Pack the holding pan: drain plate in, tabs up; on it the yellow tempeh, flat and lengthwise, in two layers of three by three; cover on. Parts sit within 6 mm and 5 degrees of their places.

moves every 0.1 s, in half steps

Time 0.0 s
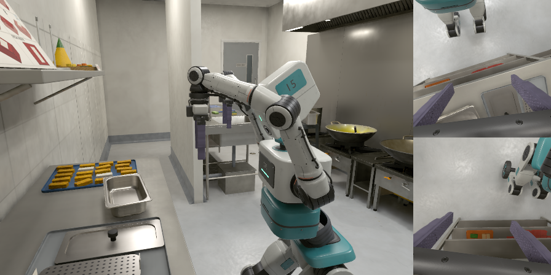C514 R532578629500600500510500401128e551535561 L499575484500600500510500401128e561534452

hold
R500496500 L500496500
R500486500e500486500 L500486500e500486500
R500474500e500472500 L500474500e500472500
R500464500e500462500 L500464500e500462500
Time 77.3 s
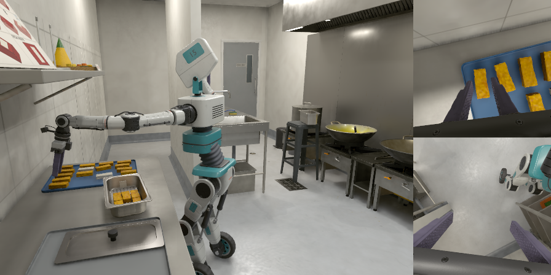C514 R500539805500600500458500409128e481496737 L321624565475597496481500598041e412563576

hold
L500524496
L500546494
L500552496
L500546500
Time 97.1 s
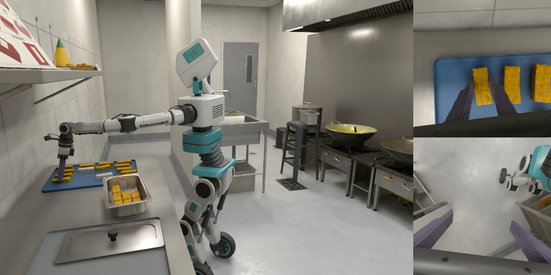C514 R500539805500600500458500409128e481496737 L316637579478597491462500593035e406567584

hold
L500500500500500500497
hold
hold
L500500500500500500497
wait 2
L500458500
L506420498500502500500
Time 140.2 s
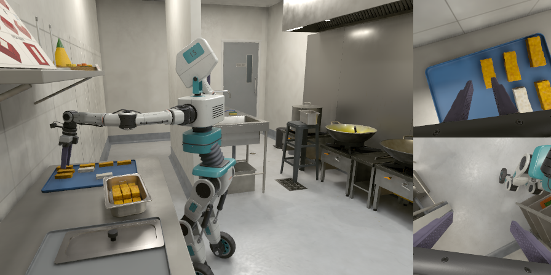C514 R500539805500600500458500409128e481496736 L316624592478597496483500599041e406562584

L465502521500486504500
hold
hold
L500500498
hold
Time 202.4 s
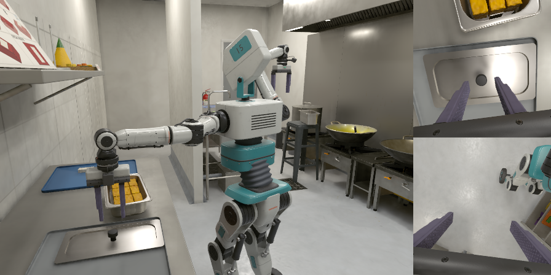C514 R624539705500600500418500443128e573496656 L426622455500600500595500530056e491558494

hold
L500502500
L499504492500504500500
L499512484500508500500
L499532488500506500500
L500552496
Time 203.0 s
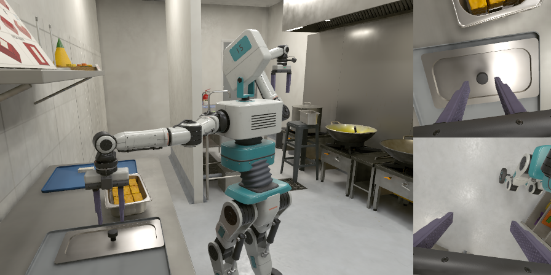C514 R624539705500600500418500443128e573496656 L426625453500600500596500526056e489560494

L500558500
L500554500
L500538500
L500520500
hold
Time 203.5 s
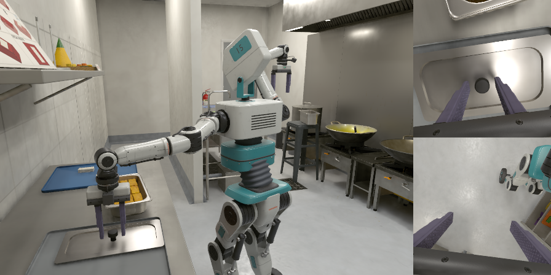C514 R624539705500600500418500443128e573496656 L426637453500600500597500526056e489566494

L500502500
L500500500500500500460
L500500500500500500460
L500500500500500500460
hold
L500500500500500500460
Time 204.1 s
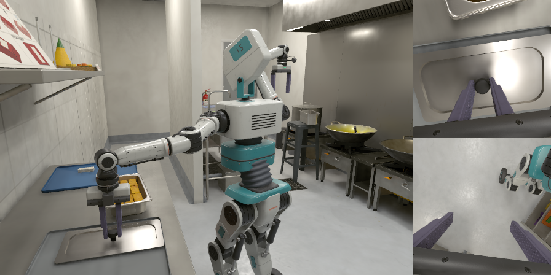C514 R624539705500600500418500443128e573496656 L426638453500600500596500526031e489566494

L500500500500500500490
L500500500500500500490
L500500500500500500490
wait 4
L500460500
L500422506e504466498
L500406526e514458497
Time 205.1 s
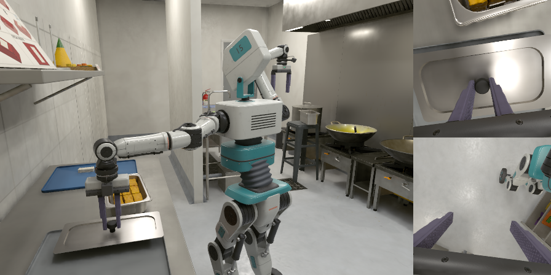C514 R624539705500600500418500443128e573496656 L426627454500600500596500526031e490562494

L499416546500504500500e522460496
L501444544500516500500e522478496
L500474532500528500500e514494497
L500488524500534500500e508498497
L500492522502536500500e506492500
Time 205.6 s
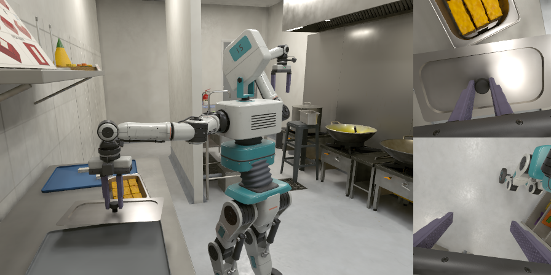C514 R624539705500600500418500443128e573496656 L426616464500600500600500505031e495557493

L500492524502536500500e506494500
L500492526500534500500
L500492528500534500500
L500492530500536500500
L500494532500536500500
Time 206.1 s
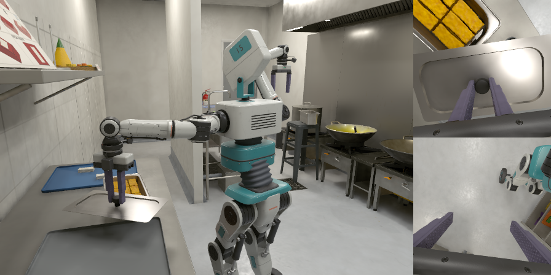C514 R624539705500600500418500443128e573496656 L426615471500600500597500474031e497555493

L500494532500534500500
L498494532500534500500
L498496534502536500500
L501498536502536500500e508506499
L501498538500534500500e504512498
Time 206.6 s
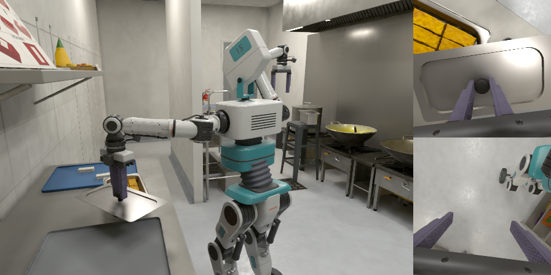C514 R624539705500600500418500443128e573496656 L426614480500600500582500443031e499555493

L499496538500534500500e506504500
L499498540500536500500e502500500
L501498540500536500500
L501496538500536500500
L501498538502536500500
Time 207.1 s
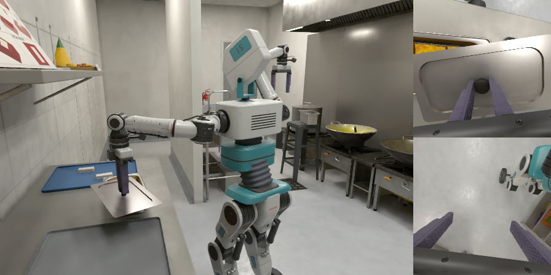C514 R624539705500600500418500443128e573496656 L426614491500600500555500417031e500556492

L499498538502534500500
L499498536500530500500
L500498530500526500500
L501498516500516500500
hold
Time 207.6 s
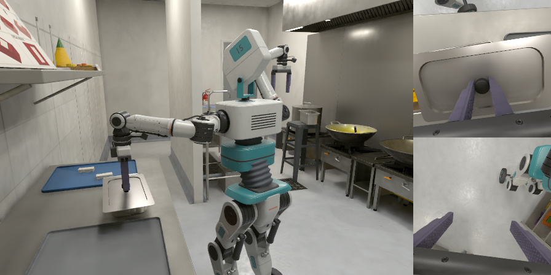C514 R624539705500600500418500443128e573496656 L426614499500600500535500406031e500556492

L500498500
hold
L499498508
L487504537e482506501
L475508570e468510502
L468510590500498500500
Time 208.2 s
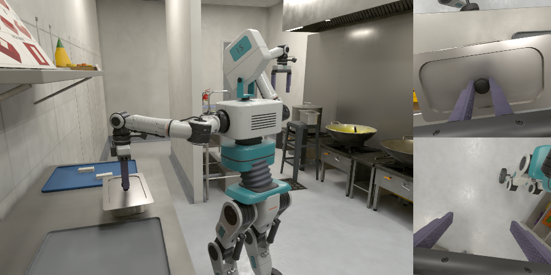C514 R624539705500600500418500443128e572496656 L423615506500600500535500406031e496557493

L469514596
L472524586
L479530566
L487526537
L495516512e490512503
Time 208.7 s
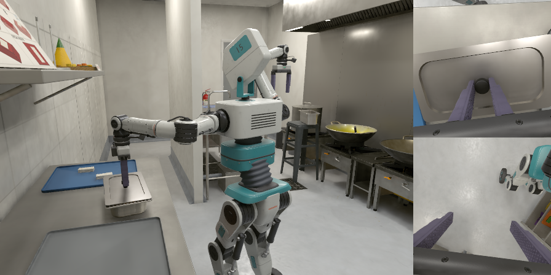C514 R624539705500600500418500443128e572495656 L417622526500600500536500407031e485557495

L500508500
L502506498500498500519
hold
hold
hold
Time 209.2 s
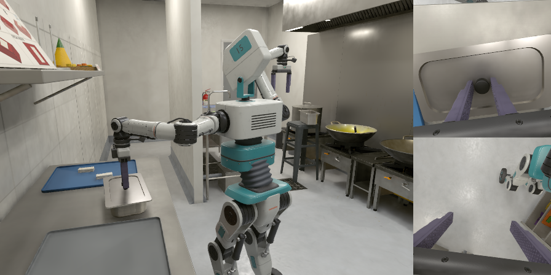C514 R624539705500600500418500443128e573496656 L417624526500600500537500407049e485559495

hold
hold
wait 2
L500462500
L502422502500500500540
L517410509500500500540
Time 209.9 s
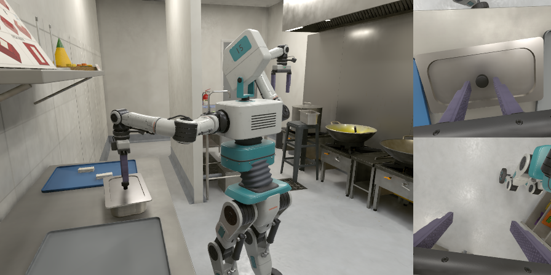C514 R624539705500600500418500443128e572496656 L417613527500600500537500407050e485557495

L535414516500500500540
L550428523500500500540e528464498
L554446526500500498540
L535472518500500498537
L513492507
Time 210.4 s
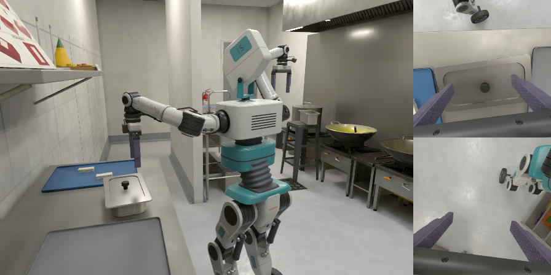C514 R624540705500600500418500443128e573496656 L428599531500600499537500407128e491550495

hold
hold
hold
hold
hold
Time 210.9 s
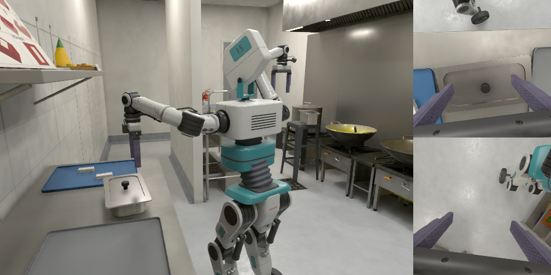C514 R624539705500600500418500443128e573496656 L428599532500600500537500407128e490550495

hold
hold
hold
hold
hold
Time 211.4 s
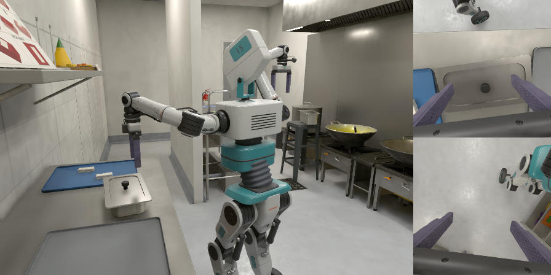C514 R624539705500600500418500443128e573496656 L428599532500600500537500407128e490550495

done
